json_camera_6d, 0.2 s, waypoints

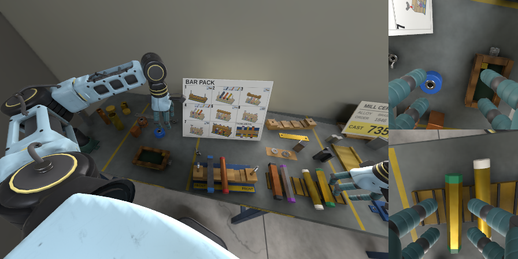R 522 212 455, 1 65 76, -95 -22 20, 31, tips 19 -24 131, 19 23 131, -19 24 131, -19 -24 131. L -120 -40 552, 0 64 76, -6 76 -64, 57, tips 19 37 131, 19 -36 131, -19 -37 131, -19 37 131. Base. Head 29 50. Camera 577, 0 -65 -76
{"right": {"position": [0.522, 0.212, 0.455], "rotation": [-0.298, 0.730, -0.615, -0.955, -0.223, 0.197], "gripper": 0.031, "thumb": [0.019, -0.024, 0.131], "index": [0.019, 0.023, 0.131], "middle": [-0.019, 0.024, 0.131], "ring": [-0.019, -0.024, 0.131]}, "left": {"position": [-0.120, -0.040, 0.552], "rotation": [0.998, 0.044, -0.039, -0.059, 0.763, -0.643], "gripper": 0.057, "thumb": [0.019, 0.037, 0.131], "index": [0.019, -0.036, 0.131], "middle": [-0.019, -0.037, 0.131], "ring": [-0.019, 0.037, 0.131]}, "base": [0.000, 0.000, 0.000], "head": [0.504, 0.867]}

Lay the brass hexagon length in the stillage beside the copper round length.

{"right": {"position": [0.532, 0.216, 0.490], "rotation": [-0.298, 0.730, -0.615, -0.955, -0.226, 0.194], "gripper": 0.030, "thumb": [0.019, -0.024, 0.131], "index": [0.019, 0.023, 0.131], "middle": [-0.019, 0.023, 0.130], "ring": [-0.019, -0.024, 0.131]}, "left": {"position": [-0.120, -0.040, 0.553], "rotation": [0.998, 0.052, -0.046, -0.070, 0.764, -0.642], "gripper": 0.057, "thumb": [0.019, 0.036, 0.130], "index": [0.019, -0.037, 0.131], "middle": [-0.019, -0.038, 0.131], "ring": [-0.019, 0.037, 0.131]}, "base": [0.000, 0.000, 0.000], "head": [0.504, 0.867]}
